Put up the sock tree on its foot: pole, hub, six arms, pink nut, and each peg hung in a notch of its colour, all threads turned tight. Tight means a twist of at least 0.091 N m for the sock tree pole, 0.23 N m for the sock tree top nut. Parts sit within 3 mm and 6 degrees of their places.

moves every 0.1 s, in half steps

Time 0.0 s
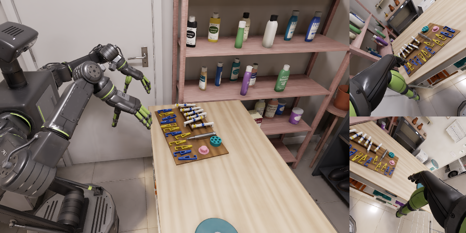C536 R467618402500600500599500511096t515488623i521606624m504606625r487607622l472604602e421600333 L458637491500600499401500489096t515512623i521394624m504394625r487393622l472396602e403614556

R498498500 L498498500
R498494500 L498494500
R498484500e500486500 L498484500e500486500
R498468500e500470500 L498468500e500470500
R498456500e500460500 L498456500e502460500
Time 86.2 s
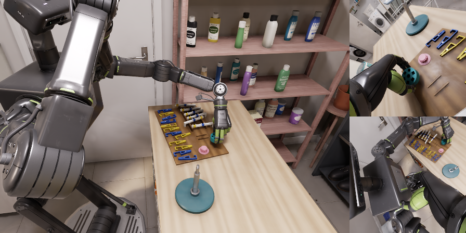C536 R441556385418556512551561561049t515515624i521579625m504579625r488580622l473582610e455561305 L556672449501600500495500600050t515486624i523422625m506422625r490459561l479459555e488611498

L473430444500502500500l500500498e503464516
L465436425500504502500r500499497l500500498
L463440414500506502500
L460444412500508500500r500499498l500499498
L460446412498510500500
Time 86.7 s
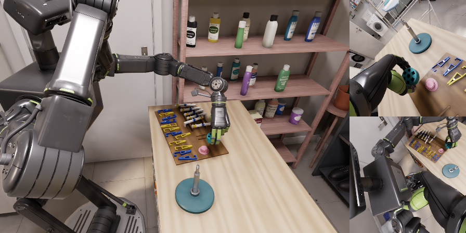C536 R441556385418556512551561561049t515515624i521579625m504579625r488580622l473582610e455561305 L547657430500600501500499600050t515487624i523422625m506422625r490459558l479459552e490603498

L461448414498512500500r499499498e518476466
L460448412498516500500e522472455
L460450410500518500500
L460452410500518500500
L460454410498520500500
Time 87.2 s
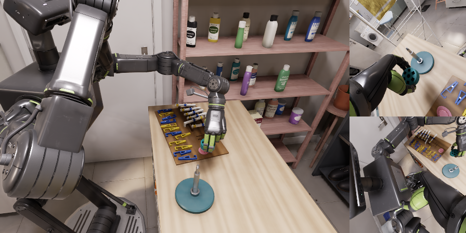C536 R441556385418556512551560561049t515515624i521579625m504579625r488580622l473582610e455561305 L536642403500600500516500599050t515487624i523422625m506422625r490458556l478458551e495596486

L460456410498522500500
L458460410500522500500e512478424
L459466414500520500500e508476425
L464478421500516498500
L475500446500512498500
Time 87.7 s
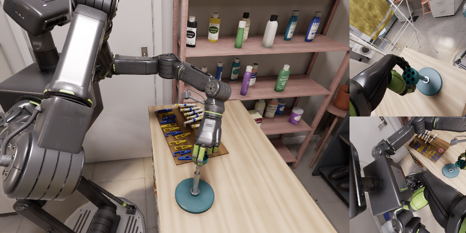C536 R441556385418556512551560561049t515515624i521579625m504579625r488580622l473582610e455561305 L525634379501600500534499594050t515486624i523422625m506422625r490458556l478458551e498592467

L484514472
L493514493498502500500
hold
hold
L498498502500500500500
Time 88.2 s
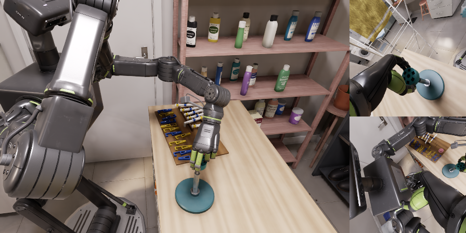C536 R441556385418556512551560561049t515515624i521579625m504579625r488580622l473582610e455561305 L525637377500600500536500593050t515487624i523422625m506422625r490458556l478458551e498593463

hold
hold
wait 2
L499498504
L497498507
hold
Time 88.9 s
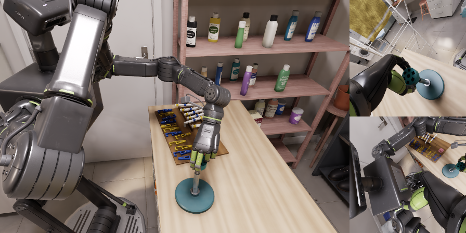C536 R441556385418556512551560561049t515515624i521579625m504579625r488580622l473582610e455561305 L525637377500600500536500593050t515487624i523422625m506422625r490458556l478458551e498593464

hold
hold
L498504502
L496512503500500498500
L496516503
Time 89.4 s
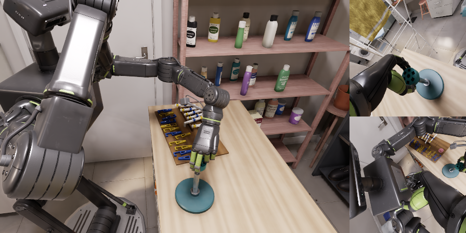C536 R441556385418556512551560561049t515515624i521579625m504579625r488580622l473582610e455561305 L524639377501600500536500593050t515487624i523422625m506422625r490458556l478458551e498594464

L498516502
L498516502
L496516503
L498520502
L498526502
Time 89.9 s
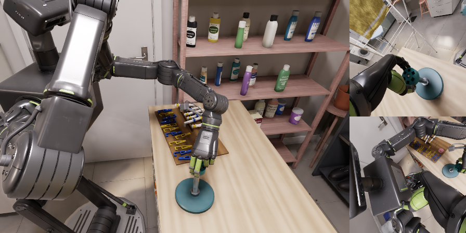C536 R441556385418556512551560561049t515515624i521579625m504579625r488580622l473582610e455561305 L525645377501600500536500593050t515487624i523422625m506422625r490458556l478458551e498597464

L498526502
L498520502
L496510503
hold
hold
Lt501489499i500506499m500506498r500499500
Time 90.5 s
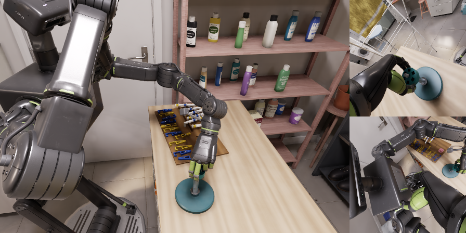C536 R441556385418556512551560561049t515515624i521579625m504579625r488580622l473582610e455561305 L524649377501600500536500593050t515487624i523422625m506422625r490458556l478458551e497600464

Lt500496500i500502500m500502500
Lt500501500i500499500m500499500r500501500
Lt500503500i500496500m500497500r500501500
Lt500505500i500495500m500495500
Lt500507500i500492500m500491500r500500503l500501501
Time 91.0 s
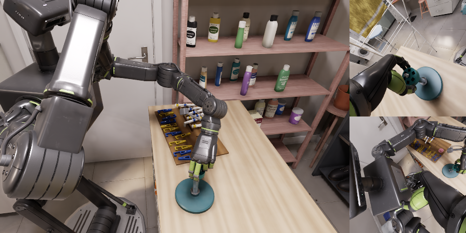C536 R441556385418556512551560561049t515515624i521579625m504579625r488580622l473582610e455561305 L524649377501600500536500593056t515490624i524418625m506419625r490458556l478458551e497600464

Lt500504500i500494500m500494500r500501504l501502505
L498498502i500497500r500501507l500501504
Ll500501503
Lr500500504l500500502
L498496502r500500502
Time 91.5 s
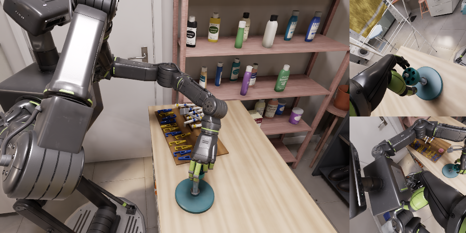C536 R441556385418556512551560561049t515515624i521579625m504579625r488580622l473582610e455561305 L525649378501600500536500593066t515494624i524413625m506413625r490459564l478460556e497600464

L498488502t500499500r500500502l500500502
L496476501
L496466501l500500502e502480498
L498460502r500500501e502476498
L498462502l501500501e502478498
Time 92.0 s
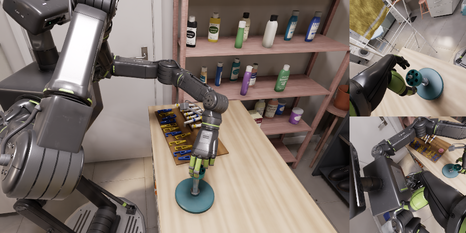C536 R441556385418556512551560561049t515515624i521579625m504579625r488580622l473582610e455560305 L525642377501600500536500593065t515493624i524413625m506413625r490460566l478460559e498596464

L496472503
Ll501501501
L498494502
hold
hold
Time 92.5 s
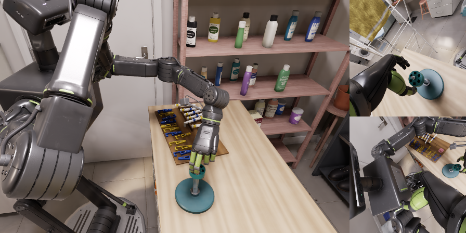C536 R441556385418556512551560561049t515515624i521579625m504579625r488580622l473582610e455561305 L524639377501600500536500593065t515493624i524413625m506413625r490460566l479461560e498594464

L501490516t500494500i500506500m500506500
L506484531500498500500t500488500i500512500m500512500
L513484555500494500500t500488500i500512500m500512500
L517490576500492500500t500489500i500512500m500512500
L522502592500490502500t500490500i500512500m500512500e493504569
